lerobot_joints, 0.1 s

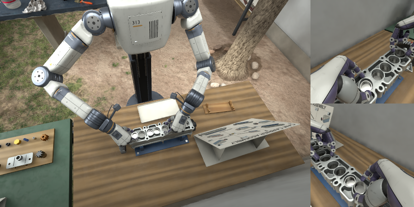R joints 34 59 -50 105 78 -42 23, 515 -190 164, -16 48 -87, 95 31 0, 20, tips 15 23 124, 14 71 126, 6 45 63, -10 43 56, -22 42 51. L joints 32 21 -41 99 49 -64 28, 528 -18 162, -22 -45 -86, -90 43 0, 21, tips 15 -21 124, 15 -69 126, 7 -45 62, -10 -43 56, -22 -42 50. Torso joints 825. Base. Camera 787 -172 950, -46 16 -87, 31 95 1
{"right_j1.pos": 34.2, "right_j2.pos": 58.7, "right_j3.pos": -50.3, "right_j4.pos": 105.1, "right_j5.pos": 77.6, "right_j6.pos": -41.9, "right_j7.pos": 22.6, "right_grip.pos": 21, "right_thumb_x.pos": 15.1, "right_thumb_y.pos": 22.8, "right_thumb_z.pos": 124.2, "right_index_x.pos": 14.4, "right_index_y.pos": 70.9, "right_index_z.pos": 125.7, "right_middle_x.pos": 6.5, "right_middle_y.pos": 44.8, "right_middle_z.pos": 62.6, "right_ring_x.pos": -10.1, "right_ring_y.pos": 43.3, "right_ring_z.pos": 55.8, "right_little_x.pos": -22.0, "right_little_y.pos": 42.1, "right_little_z.pos": 50.9, "left_j1.pos": 31.5, "left_j2.pos": 20.7, "left_j3.pos": -41.0, "left_j4.pos": 98.5, "left_j5.pos": 49.3, "left_j6.pos": -63.6, "left_j7.pos": 27.6, "left_grip.pos": 22, "left_thumb_x.pos": 14.9, "left_thumb_y.pos": -21.2, "left_thumb_z.pos": 124.0, "left_index_x.pos": 15.2, "left_index_y.pos": -69.4, "left_index_z.pos": 125.5, "left_middle_x.pos": 6.6, "left_middle_y.pos": -45.1, "left_middle_z.pos": 62.3, "left_ring_x.pos": -9.7, "left_ring_y.pos": -42.7, "left_ring_z.pos": 55.7, "left_little_x.pos": -22.1, "left_little_y.pos": -42.0, "left_little_z.pos": 50.5, "t1.pos": 825.3, "forward.pos": 0.0, "left.pos": 0.0, "turn_left.pos": 0.0}

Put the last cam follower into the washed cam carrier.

{"right_j1.pos": 34.1, "right_j2.pos": 58.7, "right_j3.pos": -50.3, "right_j4.pos": 105.2, "right_j5.pos": 77.5, "right_j6.pos": -41.7, "right_j7.pos": 22.6, "right_grip.pos": 33, "right_thumb_x.pos": 14.8, "right_thumb_y.pos": 14.6, "right_thumb_z.pos": 124.3, "right_index_x.pos": 14.3, "right_index_y.pos": 77.9, "right_index_z.pos": 124.8, "right_middle_x.pos": 6.5, "right_middle_y.pos": 43.8, "right_middle_z.pos": 69.6, "right_ring_x.pos": -10.1, "right_ring_y.pos": 39.3, "right_ring_z.pos": 59.7, "right_little_x.pos": -21.0, "right_little_y.pos": 40.1, "right_little_z.pos": 55.9, "left_j1.pos": 31.6, "left_j2.pos": 20.7, "left_j3.pos": -41.0, "left_j4.pos": 98.5, "left_j5.pos": 49.4, "left_j6.pos": -63.7, "left_j7.pos": 27.6, "left_grip.pos": 30, "left_thumb_x.pos": 14.9, "left_thumb_y.pos": -17.2, "left_thumb_z.pos": 124.0, "left_index_x.pos": 15.2, "left_index_y.pos": -77.3, "left_index_z.pos": 125.6, "left_middle_x.pos": 6.6, "left_middle_y.pos": -44.1, "left_middle_z.pos": 68.3, "left_ring_x.pos": -9.7, "left_ring_y.pos": -39.7, "left_ring_z.pos": 58.7, "left_little_x.pos": -21.2, "left_little_y.pos": -40.0, "left_little_z.pos": 55.5, "t1.pos": 825.3, "forward.pos": -0.1, "left.pos": -0.1, "turn_left.pos": 0.0}
